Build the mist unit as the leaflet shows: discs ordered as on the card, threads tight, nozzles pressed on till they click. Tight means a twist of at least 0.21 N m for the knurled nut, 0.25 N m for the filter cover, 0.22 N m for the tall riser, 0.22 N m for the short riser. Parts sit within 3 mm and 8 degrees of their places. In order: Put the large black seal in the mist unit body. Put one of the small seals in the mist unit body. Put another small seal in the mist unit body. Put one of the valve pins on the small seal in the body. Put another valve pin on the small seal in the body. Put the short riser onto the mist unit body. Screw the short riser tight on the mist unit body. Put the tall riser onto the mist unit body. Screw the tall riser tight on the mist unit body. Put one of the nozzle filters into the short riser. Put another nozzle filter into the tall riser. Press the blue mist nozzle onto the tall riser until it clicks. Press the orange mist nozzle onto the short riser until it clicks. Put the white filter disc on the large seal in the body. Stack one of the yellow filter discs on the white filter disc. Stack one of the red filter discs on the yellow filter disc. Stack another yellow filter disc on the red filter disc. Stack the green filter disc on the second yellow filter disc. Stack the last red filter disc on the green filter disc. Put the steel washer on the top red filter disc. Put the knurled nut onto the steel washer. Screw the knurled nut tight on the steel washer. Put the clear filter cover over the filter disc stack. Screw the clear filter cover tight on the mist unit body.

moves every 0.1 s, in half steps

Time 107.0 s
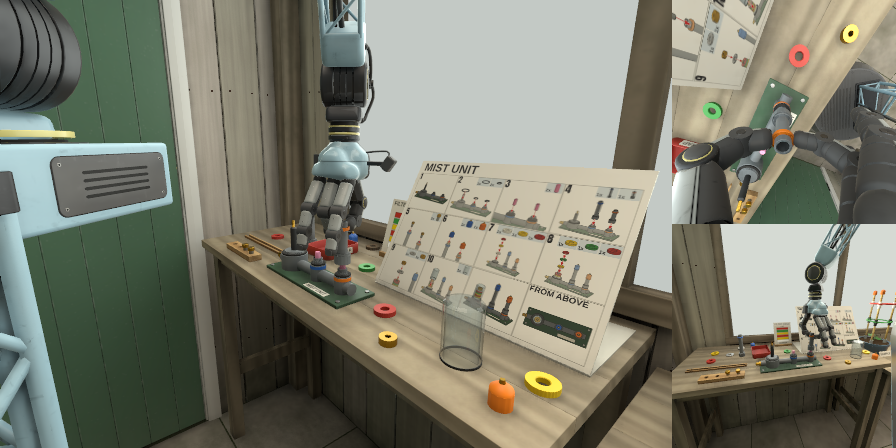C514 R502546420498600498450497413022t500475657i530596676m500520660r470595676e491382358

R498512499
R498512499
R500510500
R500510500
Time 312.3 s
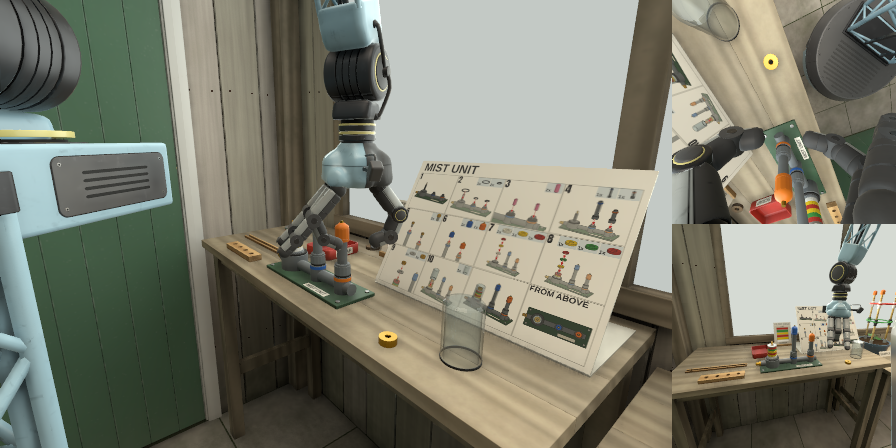C514 R509549394499600501402499481046t500464658i530623659m500533660r470622659e481374355

R540574426499482498500
R535566437498488499500
R531556446498492499500
R524546457499496498500
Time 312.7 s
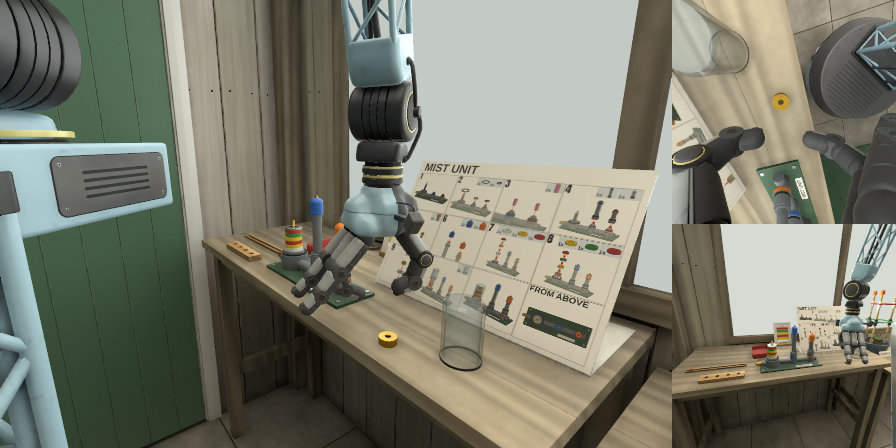C514 R517563379499600500405499470046t500464658i530623659m500533660r470622659e494385351

R516538469
R508528484
R503520495
R500510500
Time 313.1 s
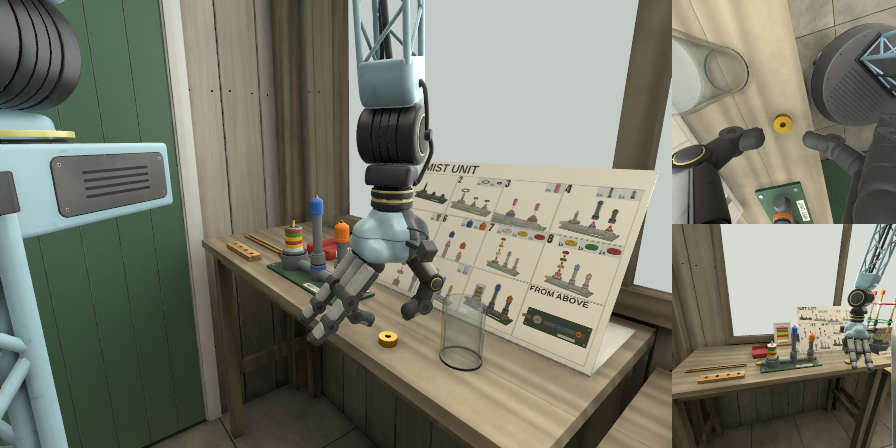C514 R519570375500600500405500470046t500464658i530623659m500533660r470622659e499390353

hold
R500500500
hold
hold
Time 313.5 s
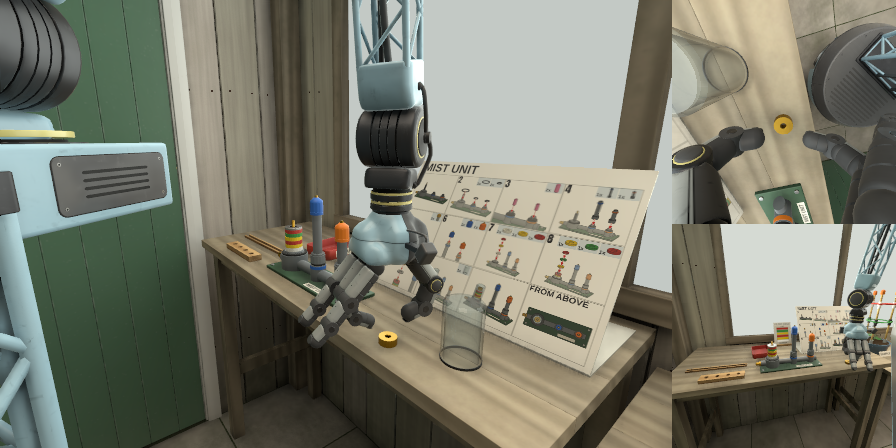C514 R519570375500600500405500470046t500464658i530623659m500533660r470622659e499390354

hold
R500512500i500502498m500498500r500502498
R500526500t500499501m500499500
R500532500t500502500i500501499m500494498r500501499
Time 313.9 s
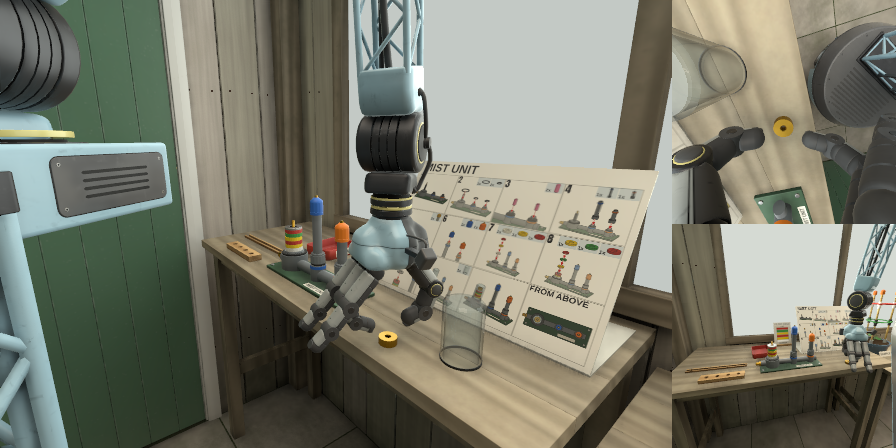C514 R519573375500600500405500470045t500464658i530622659m500532660r470622660e501392356

R500530500t500500499i500503497m500498500r500503497
R498526499t500503499i500503497
R500518500t500503499i500502498m500495499r500502498
R500508500t500502500i500505496m500501500r500505496
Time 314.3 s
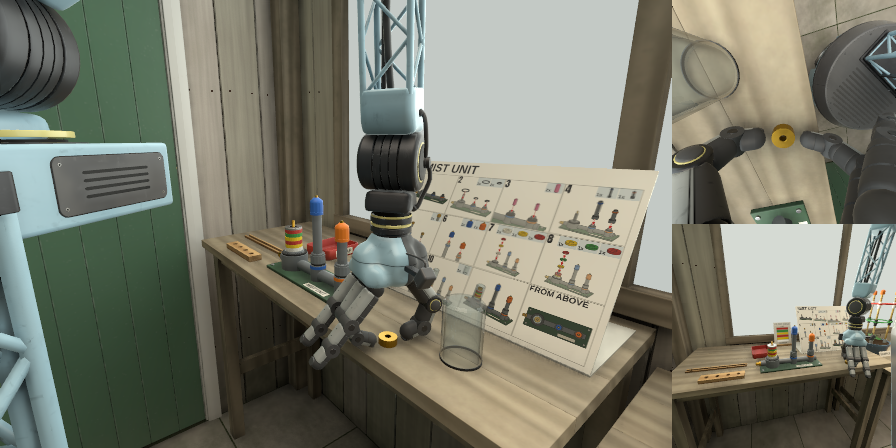C514 R519579375500600500405500470040t500466657i530621661m500529660r470621661e504396361

Rm500501500
Ri500504496r500504496
Ri500501499
R500500500
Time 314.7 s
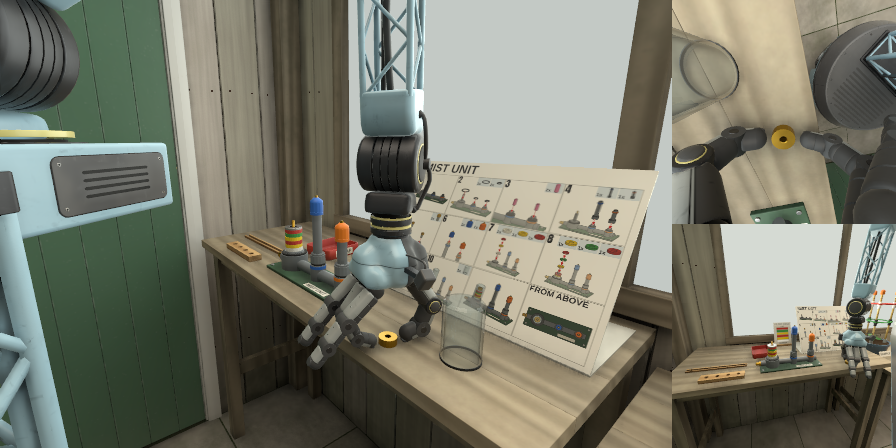C514 R519579375500600500405500470040t500467658i530625657m500530660r470625657e504396362

R500502500
R500504500
R500500500
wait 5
Rt500501501
Rt500505500m500497500
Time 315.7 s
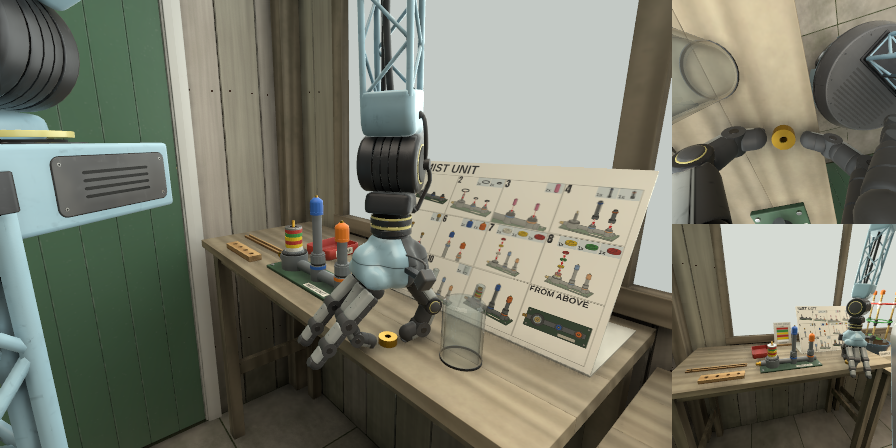C514 R519579375500600500405500470040t500467658i530625657m500530660r470625657e504397362

R500500500500502500500t500506500m500496500
Rm500495500
Rm500496500
Rt500502500m500496500
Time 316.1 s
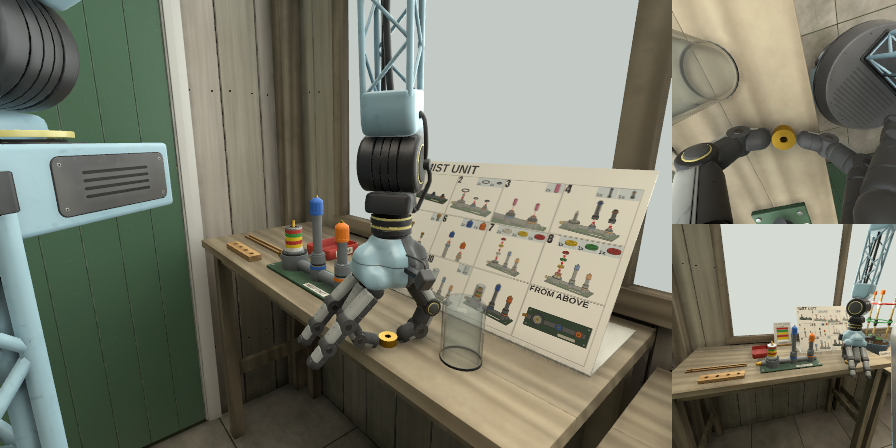C514 R519579375500600500404500471030t500472658i530625657m500526660r470625657e504397362

Rt500502500m500496500
Rt500503500m500496500
Rt500499500m500499500
Rt500501499i500498502m500497499r500498502
Rt500502498i500493506m500494497r500493506
Rt500504498m500493497r500493506
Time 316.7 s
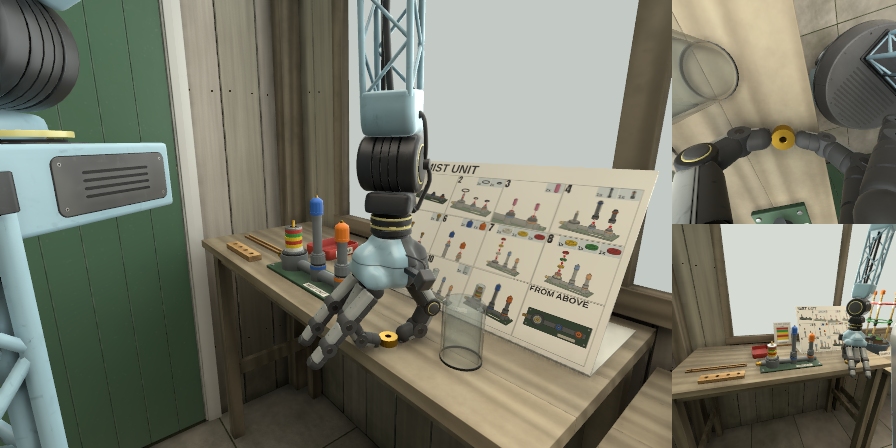C514 R519579375500600500404500471026t500473657i530623659m500523660r470623658e504397362

Ri500492506r500492506
Rt500505499i500492506m500493498r500492506
R500496500i500492506r500492506
R499484502i500492505m500493497r500492505
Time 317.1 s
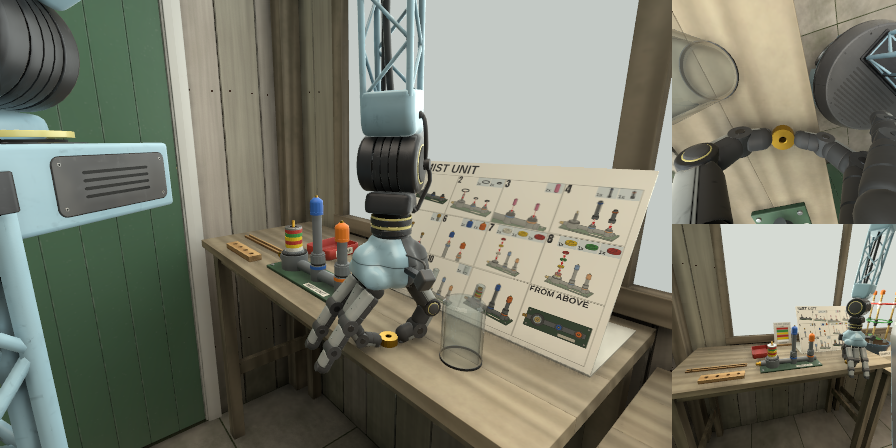C514 R519579375500600500404500471025t500474658i530613666m500522660r470613666e504396362

R498468508i500492505m500492497r500492505
R494450530i500492505r500492505
R490436553i500492505r500492505
R487426571i500492504r500492505
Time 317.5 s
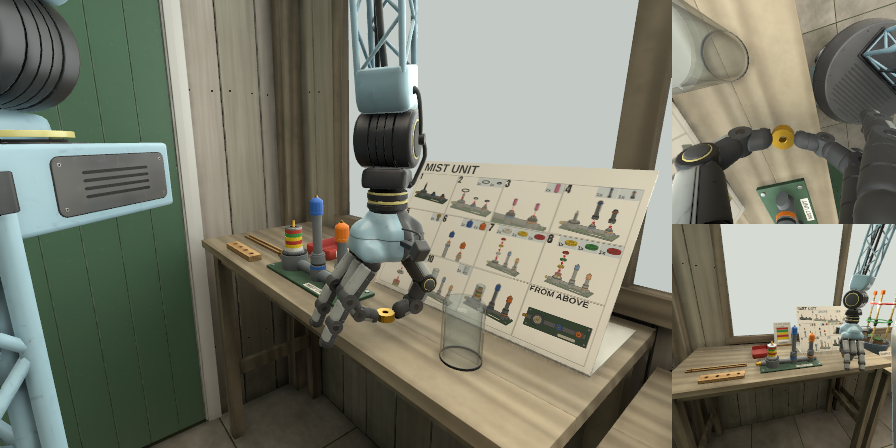C514 R518569381500600500404500471025t500474658i530603672m500522660r470603672e498389358

R485418581
R485414587
R485412587t500505498i500496501
R483414587
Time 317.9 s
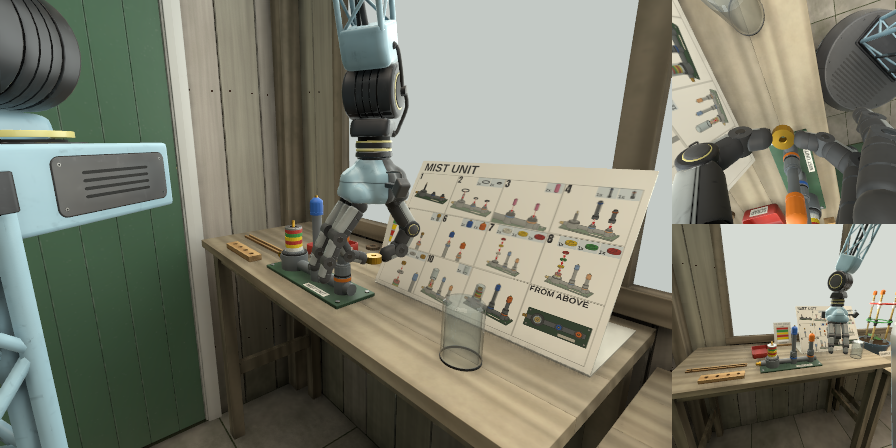C514 R515551400501600499404500471025t500474658i530597675m500522660r470598675e486378357

R481416588
R476422591
R469426593501496502500
R460434595501476502500
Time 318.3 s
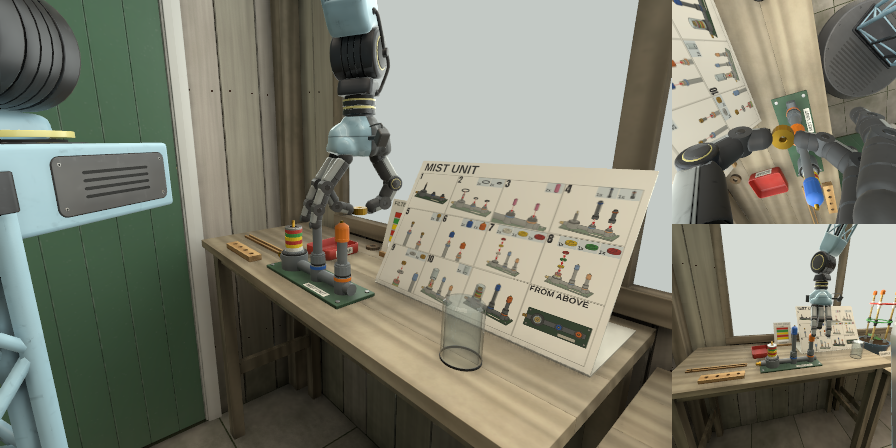C514 R509533419500600500405500470024t500474658i530594676m500522660r470598676e476371360

R452444597502452501500
R440462596502438501500
R427478595502432501500
R416498590499428502500
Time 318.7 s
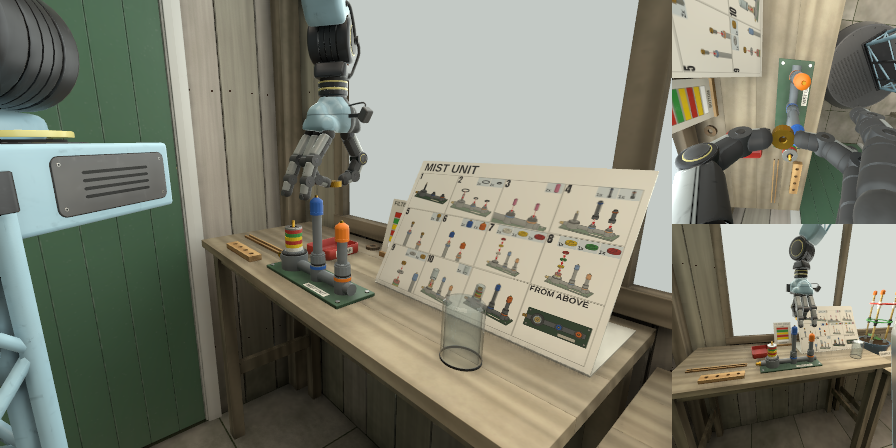C514 R496524440500600500426500433025t500474658i530594676m500522660r470598676e474370365

R413512580500426500500
R413522572502432501500
R419528565502440501500
R442542549501452502500
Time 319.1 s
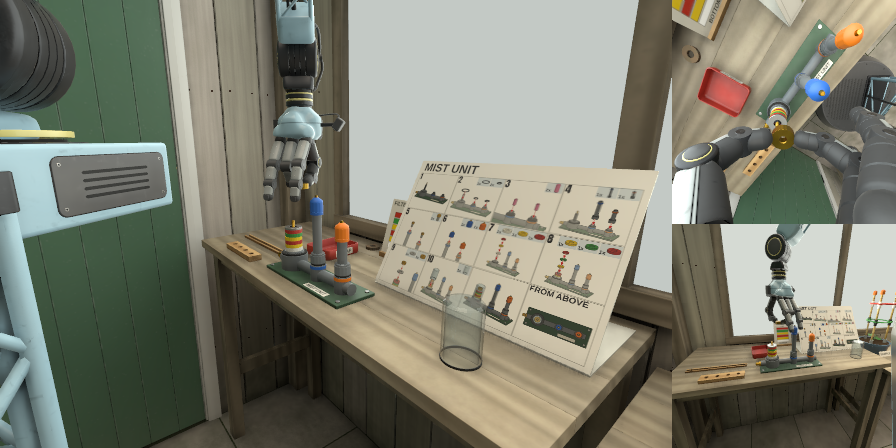C514 R478528456500600499469500405025t500474658i530594676m500522660r470598676e478376376

R465558530501464502500
R485558510502480501500
R493550502
R498534499
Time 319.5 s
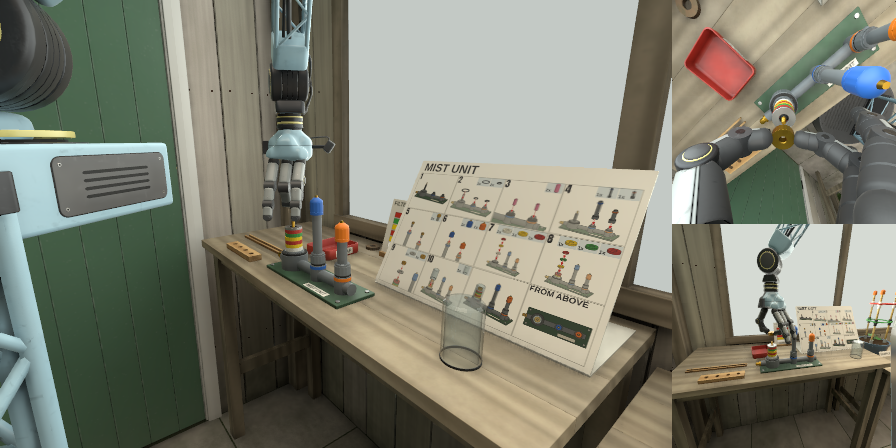C514 R473540460500600500486500401025t500474658i530594676m500522660r470598676e484384386

R501522498500500500500
R502510499
hold
hold
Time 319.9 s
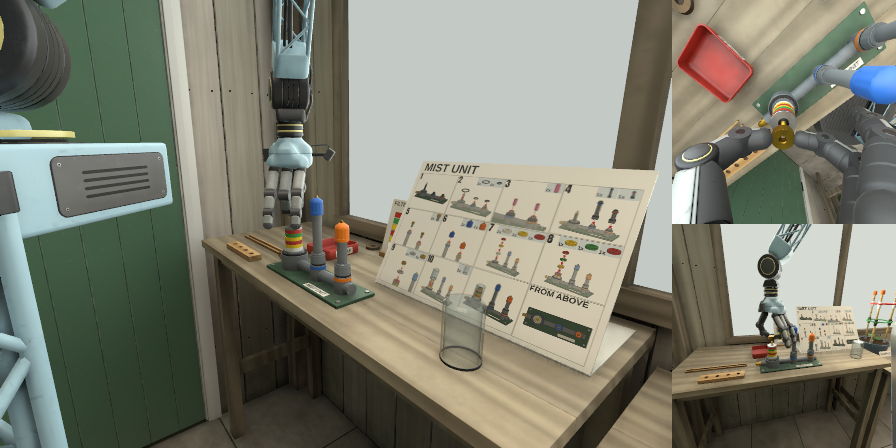C514 R473543460500600500486500401025t500474658i530594676m500522660r470598676e485385388

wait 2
R498502499
R498506499502500501500
R500508500
R502508499
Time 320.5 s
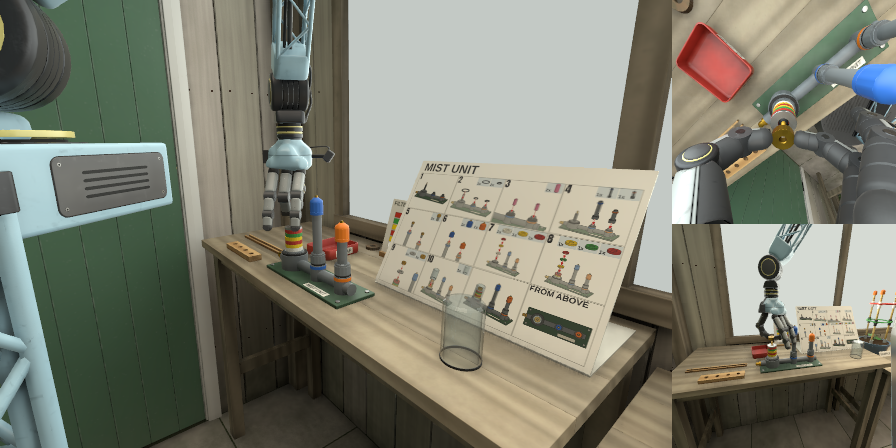C514 R473545460500600500486500401025t500474658i530594676m500522660r470598676e485386388

R500510500
R500510500
R500510500
R500508500
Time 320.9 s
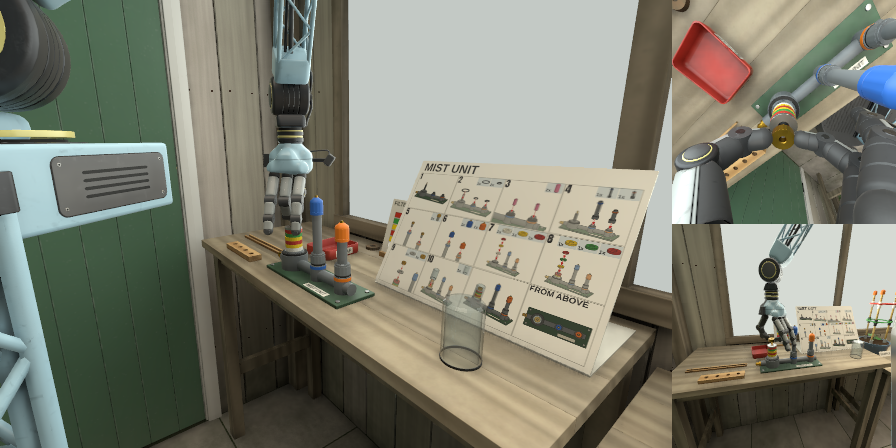C514 R473547460500600500486500401024t500474658i530594676m500522660r470598676e486387389

R500508500
R500510500
R500510500
R500510500
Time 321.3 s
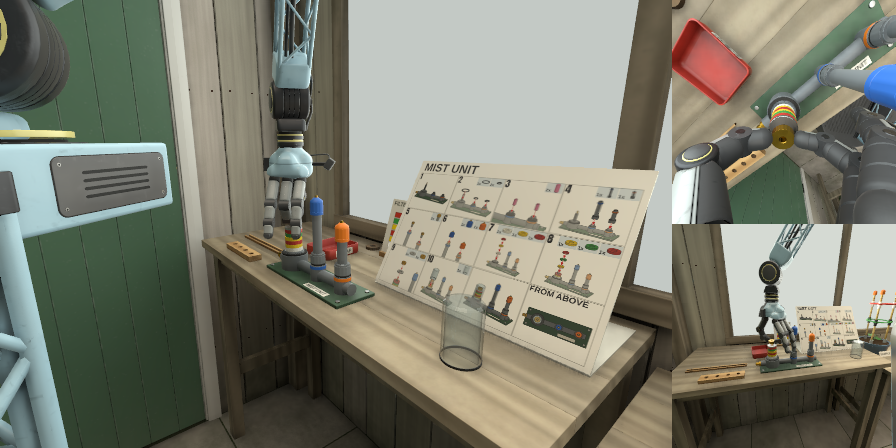C514 R473549460500600500486500401025t500474658i530594676m500522660r470598676e486388391

R500508500
R500508500
R500506500
R500500500
hold
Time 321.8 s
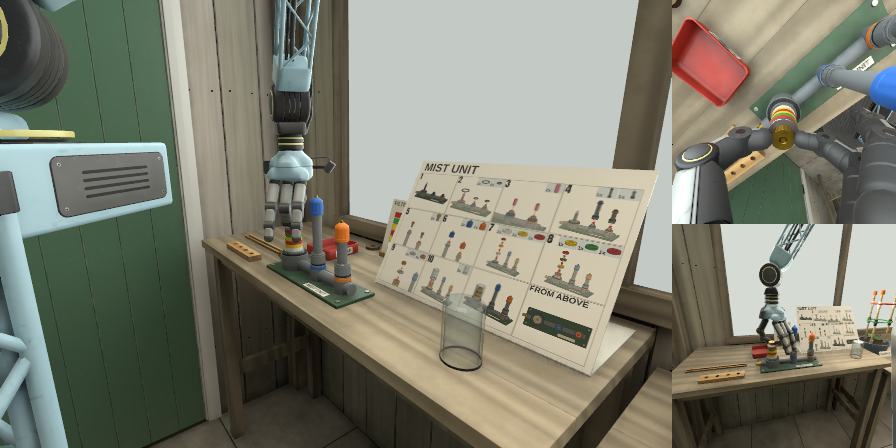C514 R473550460500600500486500401024t500474658i530594676m500522660r470598676e487389392

hold
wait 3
R498500499500506500500
R498500499500540500500
R498500499498578499500
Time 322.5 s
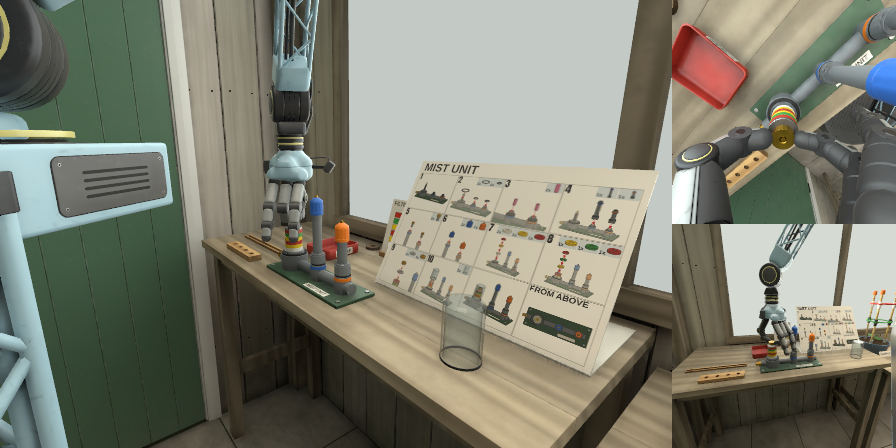C514 R473550460500600501474500404024t500474658i530594676m500522660r470598676e485388393

R498500499498596499500
R498502499498600499500
R498500499498602499500
R498500499498604499500
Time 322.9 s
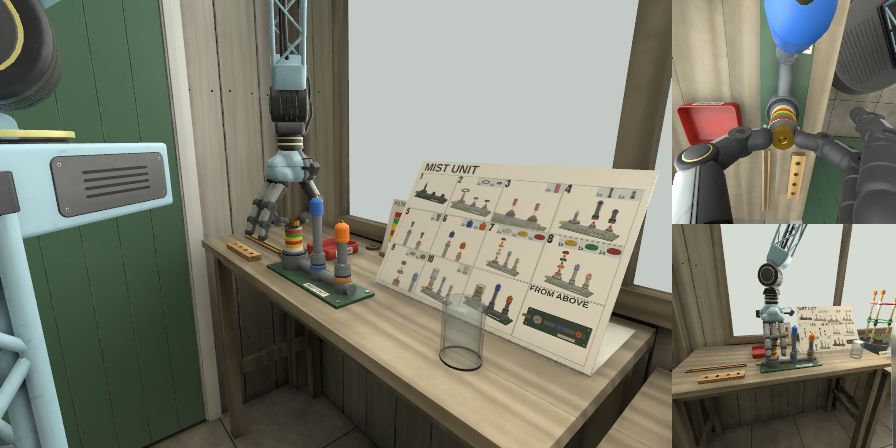C514 R473550460500600500415500447024t500474658i530594676m500522660r470598676e475383399

R498500501499604498500
R498502499499608498500
R498502501500610500500
R500500500500612500500
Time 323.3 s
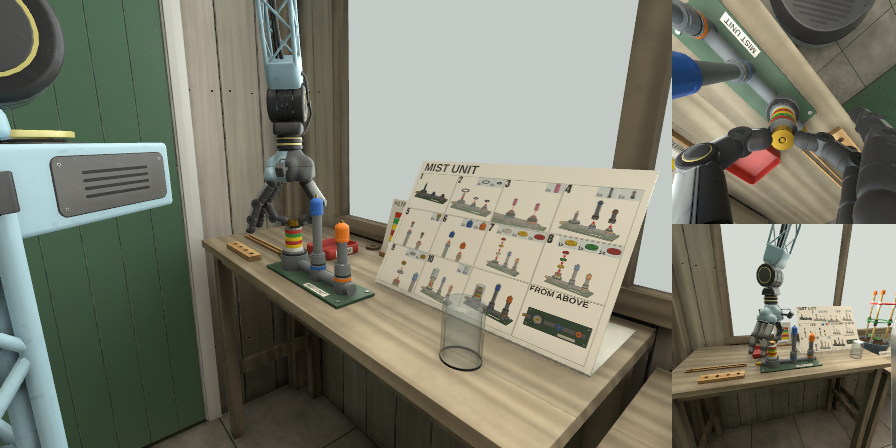C514 R473550460500600500404500526024t500474658i530594676m500521660r470598676e464380406

R500500500498616499500
R500502500498616499500
R500502500498616499500
R500500500498616499500
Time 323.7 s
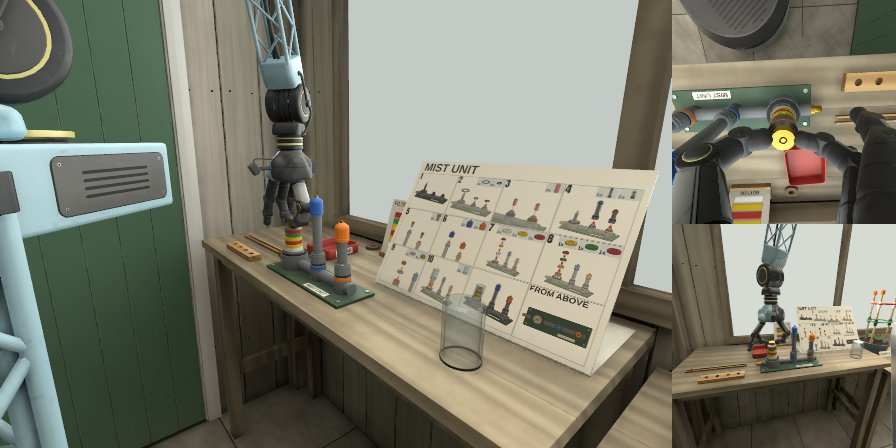C514 R473550460499600500459500591024t500474657i530594676m500522660r470598676e454379412

R500502500501616498500
R502502499501616498500
R502500499498616499500
R502502499498616499500
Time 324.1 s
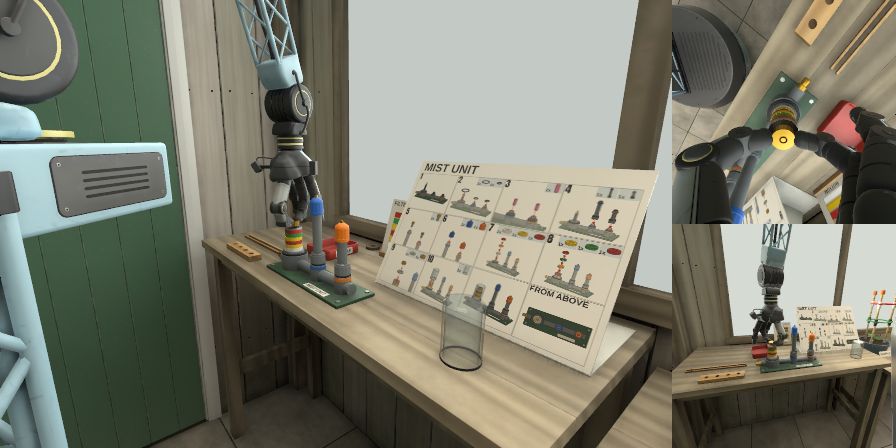C514 R473550461499600500545500589024t500474658i530594676m500522660r470598676e444379418

R501502498501616498500
R501500498501616498500
R503502497498616499500
R503502497498614499500
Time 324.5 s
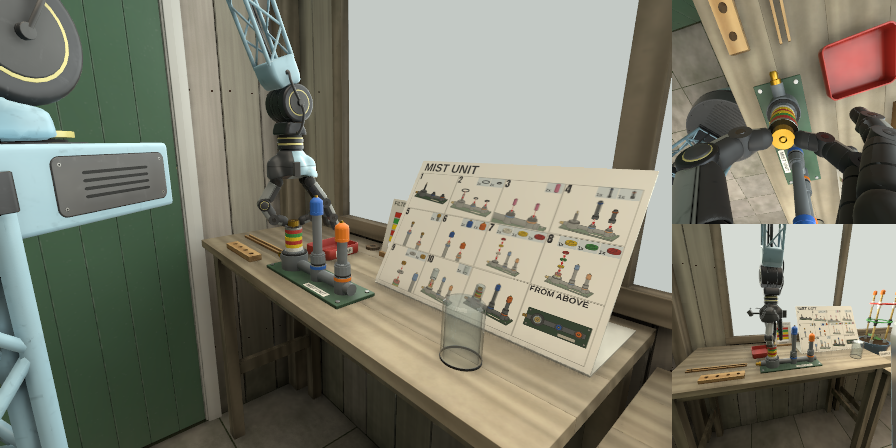C514 R473550460500600500598500521024t500474658i530594676m500522660r470598676e434380424

R501500498501606498500
R501500498501568498500
R502502499500524500500
hold
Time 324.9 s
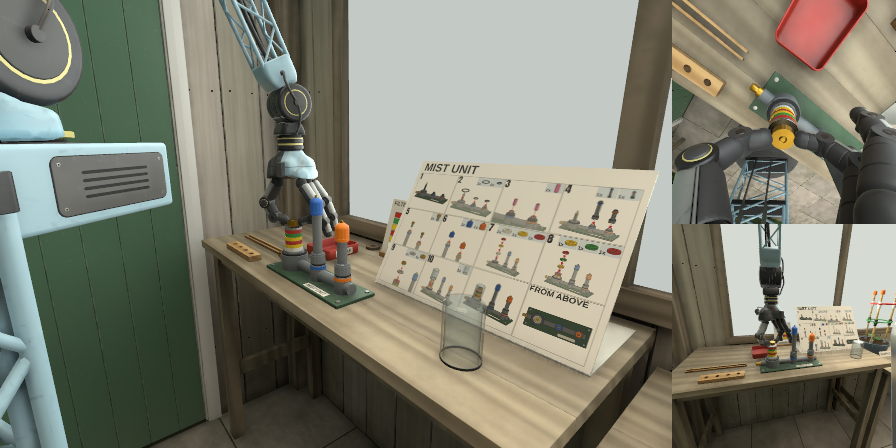C514 R473551460500600500595500469024t500474658i530594676m500521660r470598676e427381427

hold
R500500500500500500500
hold
hold
hold
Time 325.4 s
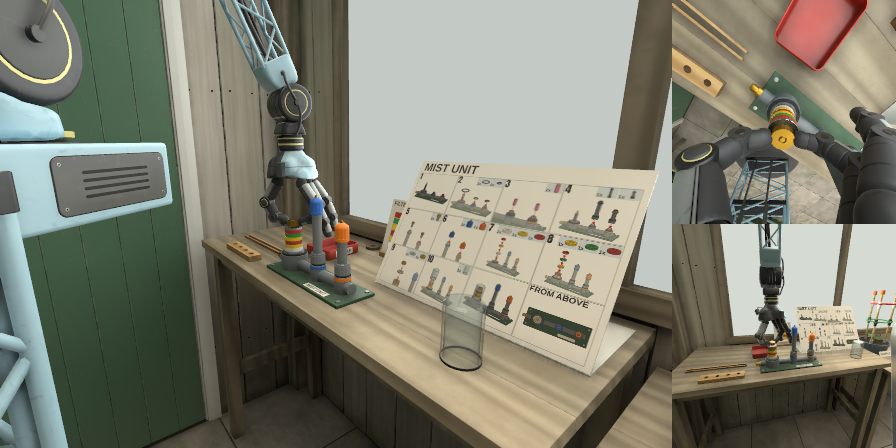C514 R473550460500600500595500469024t500474658i530594676m500521660r470598676e427381427

R500500500
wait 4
R501500498500498500500t500502499m500496498
R501502498500496500500t500499500m500499500
Rm500501500
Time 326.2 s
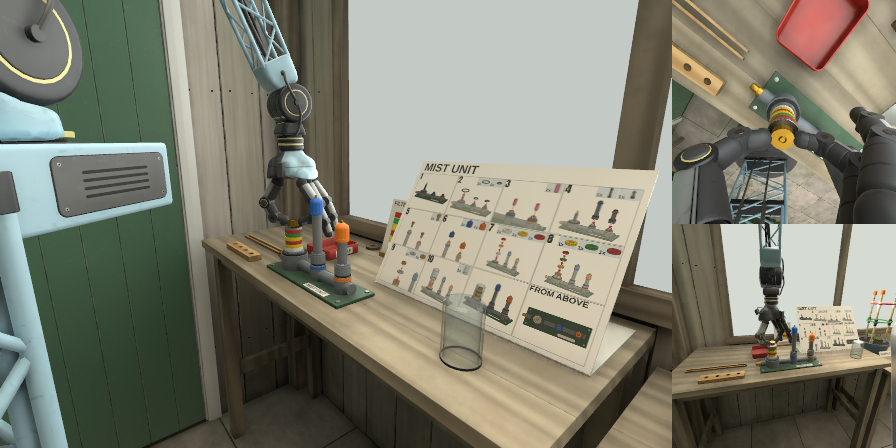C514 R473551460500600500596500471026t500473658i530594676m500522660r470598676e427381427

R501500498500490500500
R500500500500452500500t500499500m500501500
R500498500500410500500t500499500i500502499m500502500r500502499
R499496502500388500500t500495500i500504498m500506500r500503498
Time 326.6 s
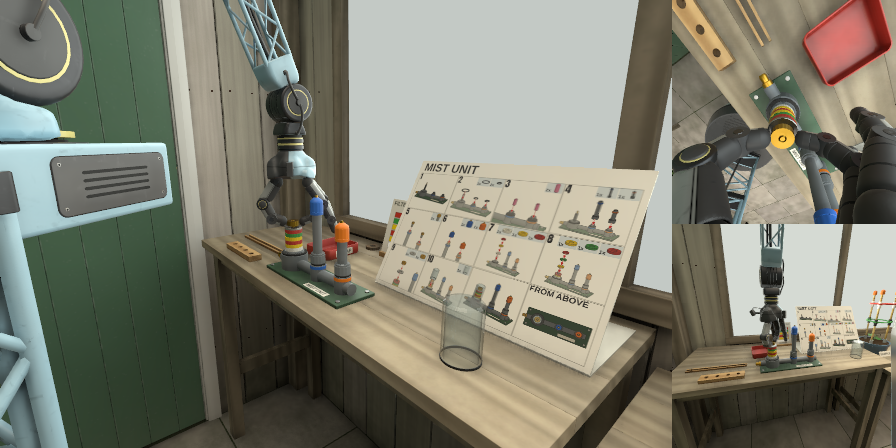C514 R473550460500600500599500517029t500471658i530595676m500524660r470599675e431380425

R498496501499384502500t500494500i500514493m500507500r500514491
R499496502499384502500t500496500i500522488m500505500r500519488
R500496500501384502500t500499500i500520488
R498498499501384502500i500515489r500513490
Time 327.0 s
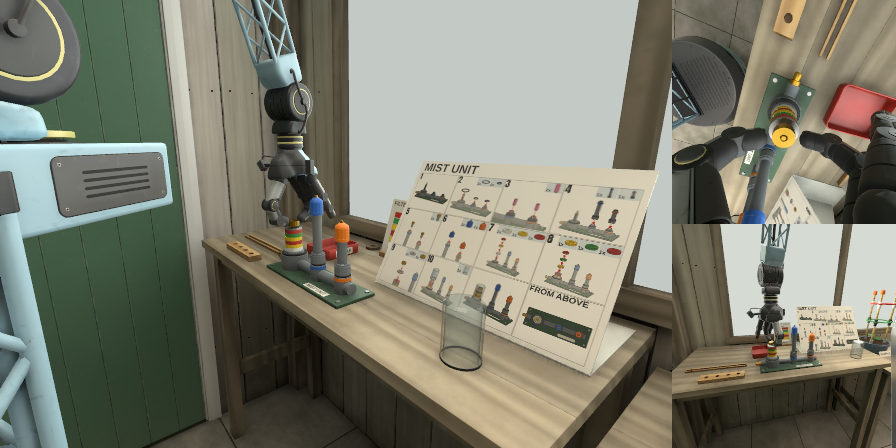C514 R473550460500600500549500587039t500467657i530617664m500529660r470618663e442378418

R498500499499384502500i500508493r500507494
R499500502500384500500i500506495
R499500502502384501500r500505496
R498500499501384502500r500505496
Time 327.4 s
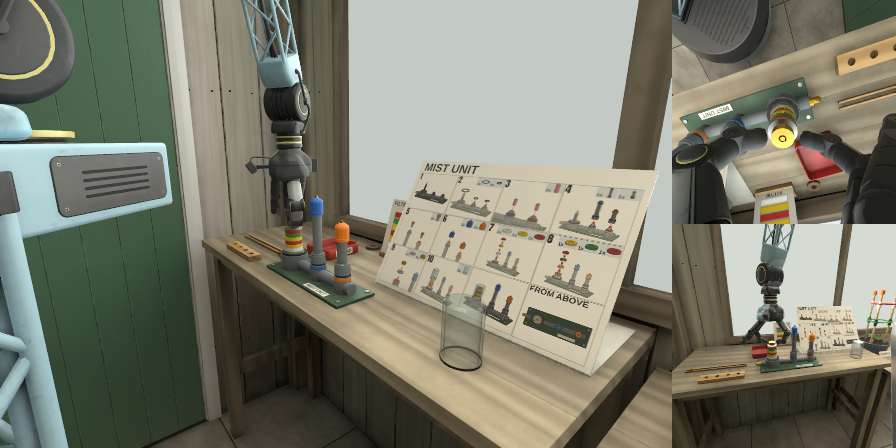C514 R473550460500600500463500593038t500468658i530625657m500529660r470622659e452378412

R499500498499386502500t500501500
R500500500500388500500
R500500500500388500500
R501500498499390502500r500502498
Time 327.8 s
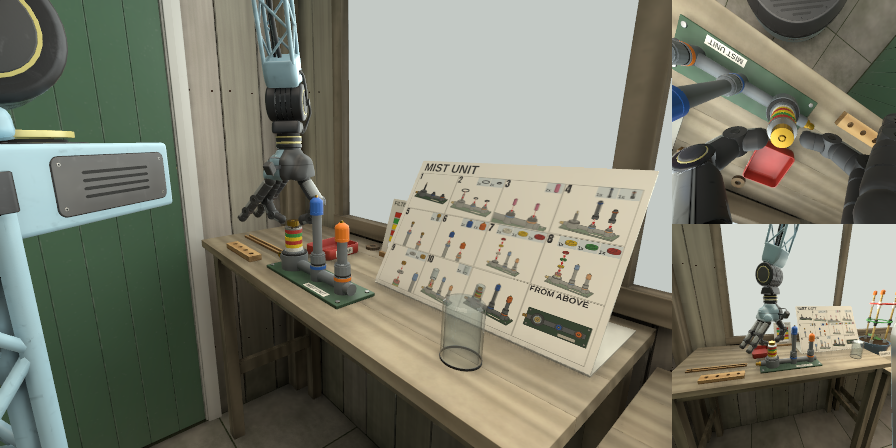C514 R473550460501600499405501532038t500468658i530624657m500529660r470623659e462379407

R500500500501392502500i500500499
R500500500502392501500
R498500499502394501500i500501499
R498500499500396500500
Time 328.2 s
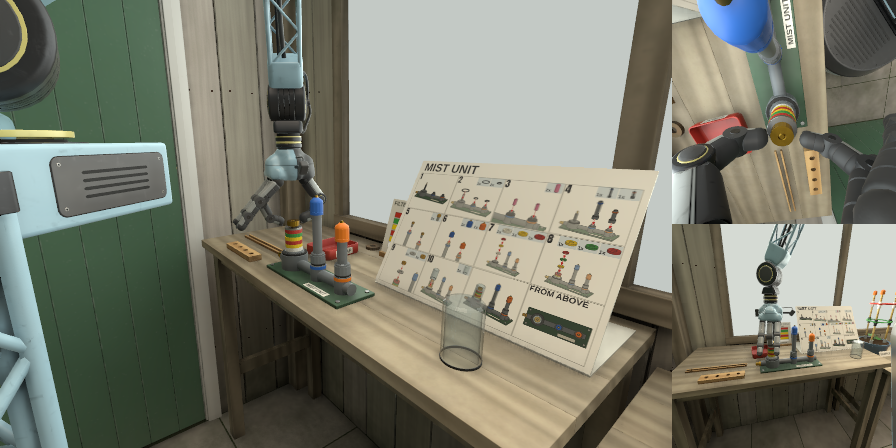C514 R472550460500600500412500452038t500468658i530625656m500529660r470623659e473382400

R502500499500398500500
R502500499502400501500
R500500500501402502500
R500500500500408500500
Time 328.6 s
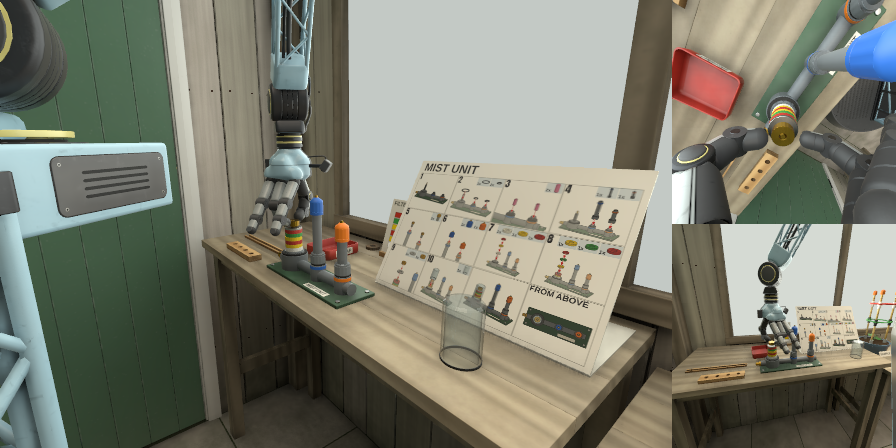C514 R473550460500600500470500405038t500468658i530625657m500529660r470623659e483387394

R500500500500442500500
R500500500500480500500
R500500500
hold
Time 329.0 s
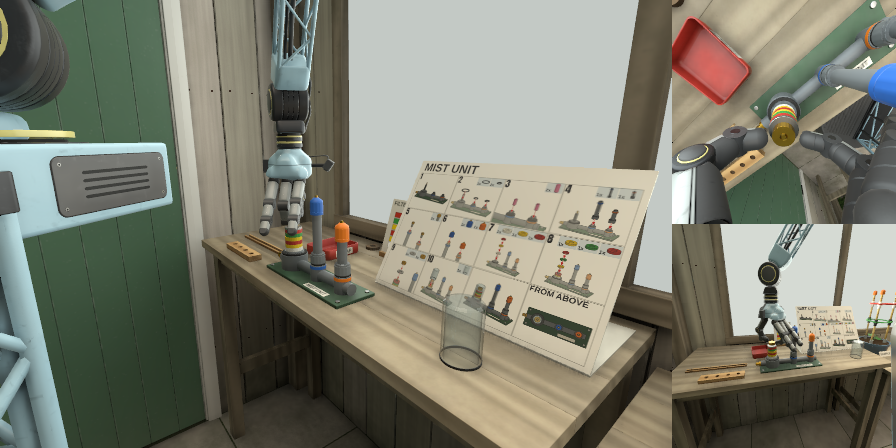C514 R473550460500600500487500401038t500468658i530625657m500529660r470623659e487389392

Rt500501500m500499500r500502498
Rt500505500m500495500
hold
R500500500500502500500m500495500
Rt500503500m500495500
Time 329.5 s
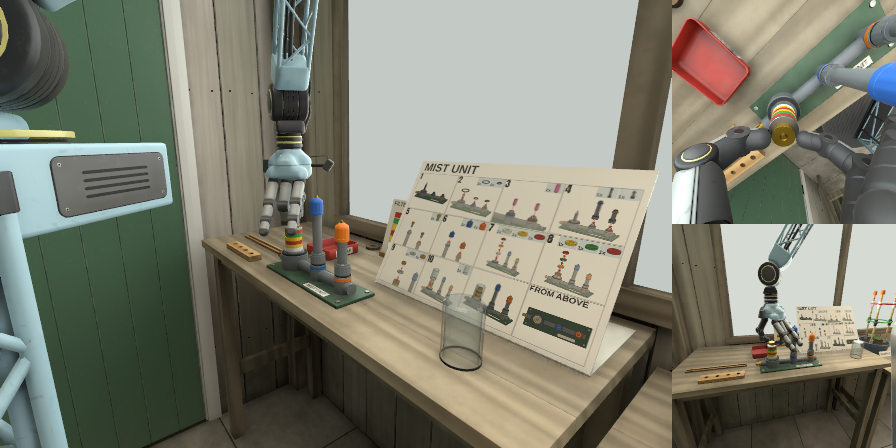C514 R473550460500600500486500401029t500472658i530625657m500525660r470622659e487389392

R500500500500504500500m500495500
Rt500503500m500499500
R500500500500502500500t500499500i500499501m500498499
R500500500500506500500t500501498i500495504m500494497r500499500
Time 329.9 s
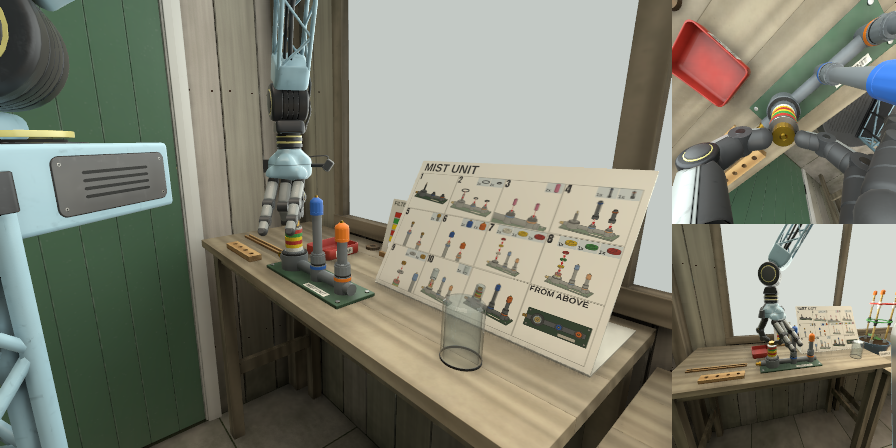C514 R473550460500600500484500401026t500474658i530625657m500523661r470622660e486389392

R498500499500538500500t500503497i500493506m500490495r500496504
R498500499500576500500t500504498i500493506r500493506
R499500502500596500500t500506498i500492506m500491497r500493505
R499500502500600500500i500492506r500493505
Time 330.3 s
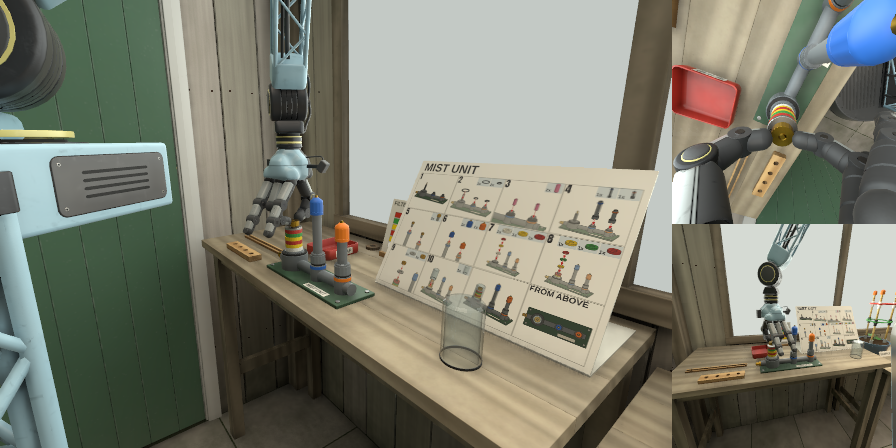C514 R473550460500600500440500420023t500474657i530617663m500520659r470615665e480385396

R500500500498602499500i500492506r500493505
R500502500498604499500t500506498i500492505r500493505
R500502500498606499500i500492505
R500502500500608500500i500493504r500498501
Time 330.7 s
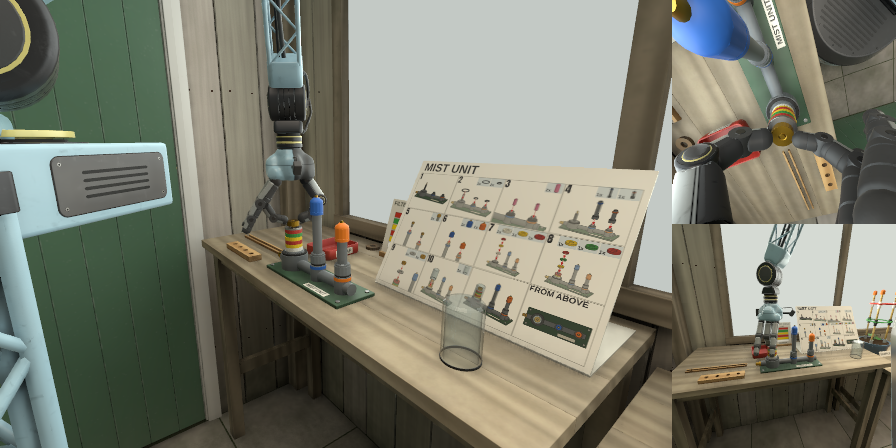C514 R473550460500600500401500487022t500474657i530607670m500520659r470607671e469381402

R500502500500610500500i500492504r500501499
R501502498498610499500
R501502498498612499500i500494503r500498501
R499502498498614499500i500494503m500491497r500496502
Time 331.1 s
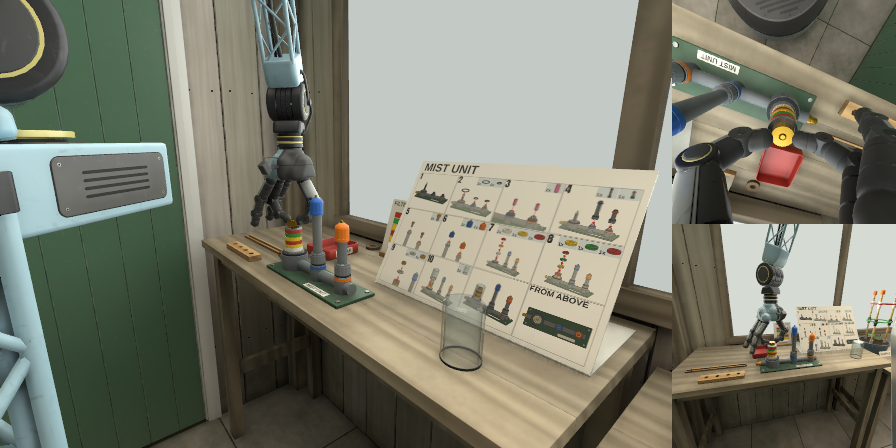C514 R473549461500600500424500565022t500474657i530599674m500520659r470607671e459379408

R499502498498614499500
R499502498498616499500i500497501r500496502
R499502498500616500500r500496502
R499504498500616500500t500504499i500501499m500493498
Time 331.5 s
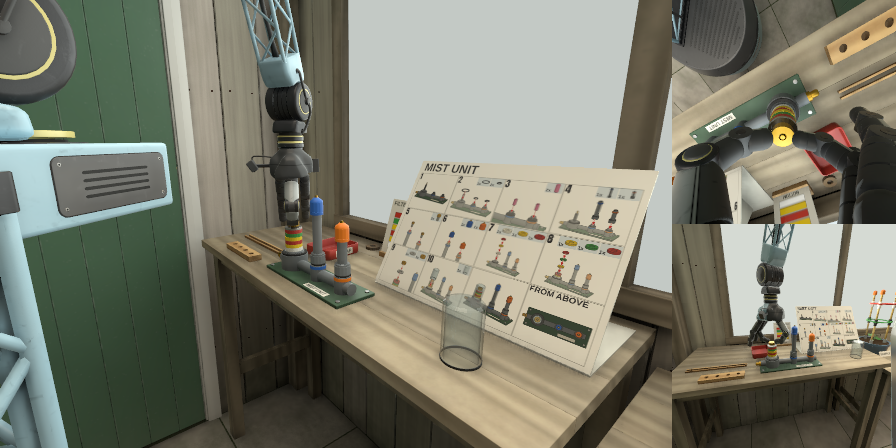C514 R473549461499600500502500600022t500475657i530594676m500520660r470602673e450378413

R499504498498616499500t500502499i500506497m500496498r500499500
R499504498498616499500i500510495r500504497
R499504496499616498500i500511495r500507496
R499504496499616498500i500509495r500508496
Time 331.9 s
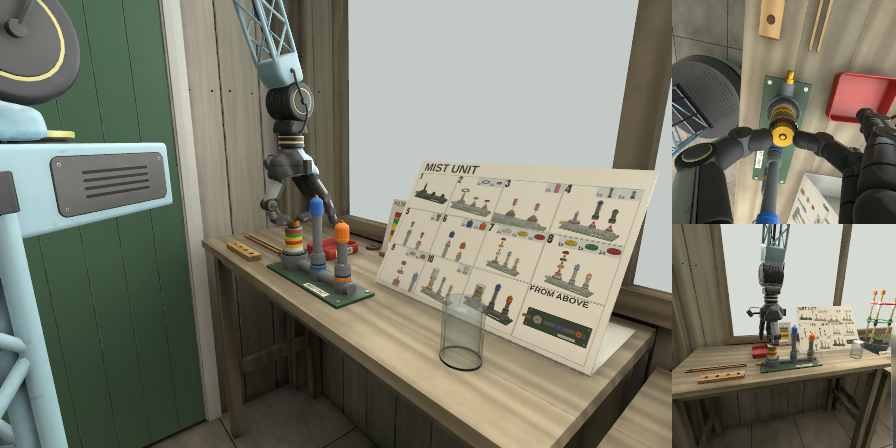C514 R473549460500600500579500561023t500475657i530603672m500521660r470603672e440378419

R499504498499616498500
R499502498500614500500t500502500i500503498r500503498
R499502498500606500500
R499504498498568499500i500502499r500501499
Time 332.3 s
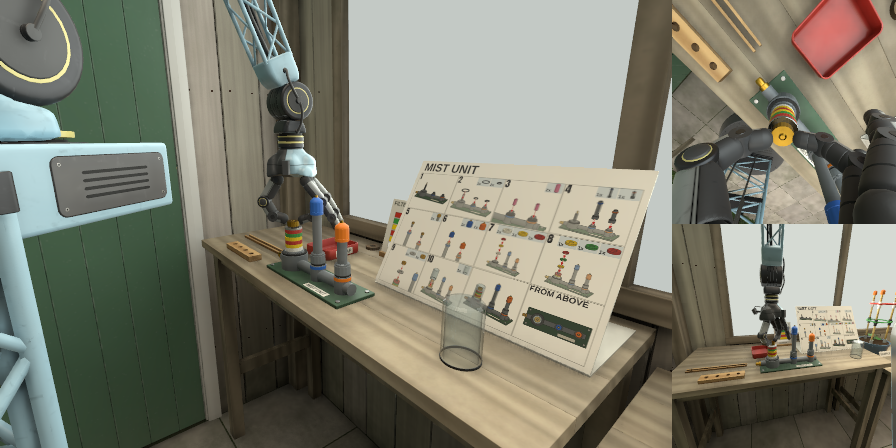C514 R473549460499600501598501480023t500474657i530609669m500521659r470609669e429380425

R500504500499524498500
Rr500501499
R501502498500498500500
hold
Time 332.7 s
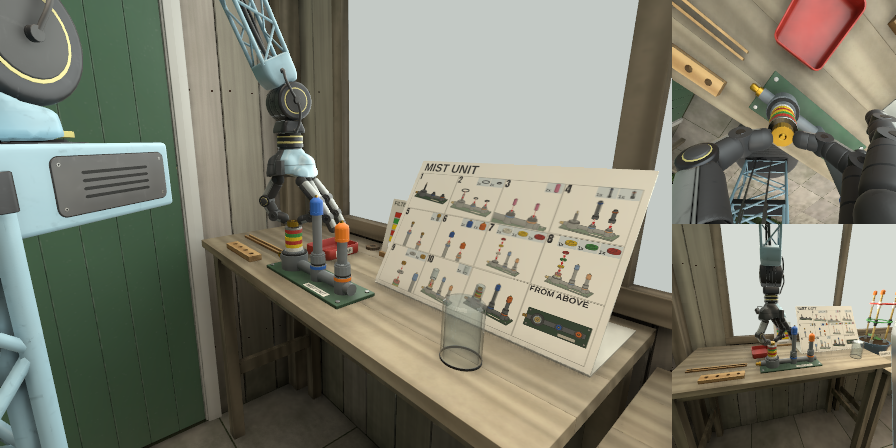C514 R473549460500600500595500469023t500474657i530610668m500521659r470610668e427380426

Rm500496499
Rt500501500m500499500
R500504500500496500500t500499500m500501500
hold
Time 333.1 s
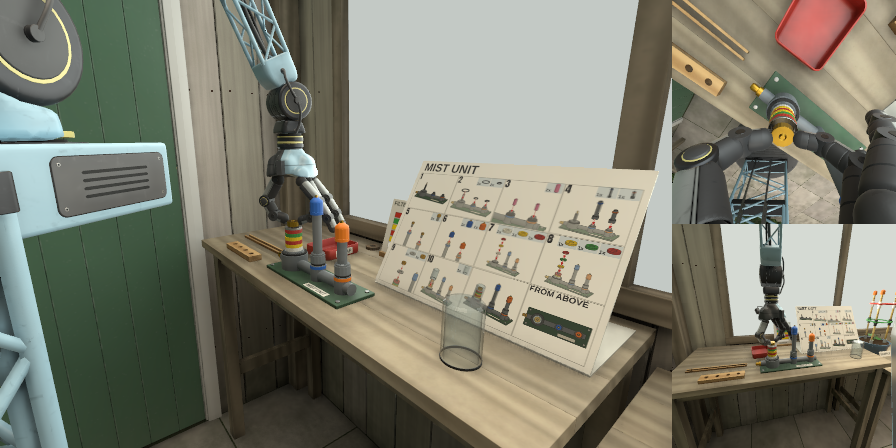C514 R473550460500600501595500470024t500474657i530610668m500521660r470610668e428380426

R501502498500490500500t500499500m500501500
R498502499500454500500t500498500m500501500
R498502499500410500500t500497500m500503500
R500502500499388502500t500493501i500504497m500508500r500504498
